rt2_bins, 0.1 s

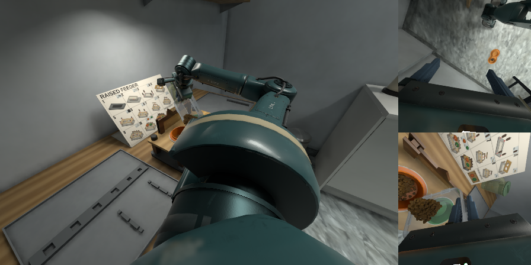R 341 -676 255, 41 -49 -77, 60 -49 63, 12. L 242 410 275, 1 0 -100, -98 -18 -1, 110. Base. Head -73 37. Camera 55 -83 538, 24 -76 -60, -95 -30 0

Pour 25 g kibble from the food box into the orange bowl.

0 128 128 128 128 128 128 254 128 128 128 128 128 128 0 128 128 128 128 128
